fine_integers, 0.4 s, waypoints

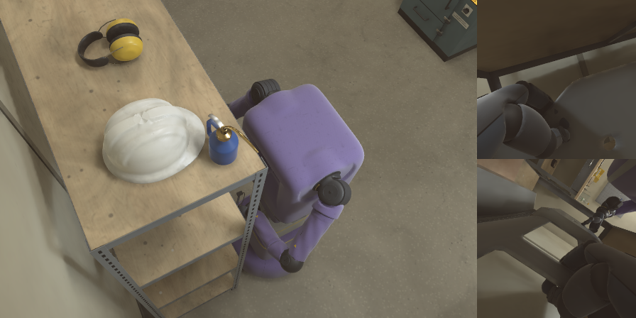R 504 -387 955, 93 32 -16, -32 95 3, 0, tips 17 37 102, 26 40 104, 7 40 104. L 434 -8 1001, 47 -49 -73, -84 -1 -54, 0, tips 19 -35 105, 26 -48 107, 7 -48 107. Camera 702 576 2762, -26 -38 -89, -88 48 5
50386,-38707,95534,-2550,17202,2676,0,1684,3713,10193,2632,3964,10436,718,3967,10438,43384,-832,100095,-18971,21777,-11313,0,1946,-3477,10451,2632,-4762,10728,718,-4757,10726

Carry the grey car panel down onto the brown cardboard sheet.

48184,-38812,94166,-2471,16502,2599,0,2095,6199,8803,2632,2076,9076,718,2955,9831,41465,-674,97274,-20006,22294,-9258,54,2030,-6744,8415,2632,-2255,9026,718,-3249,9946
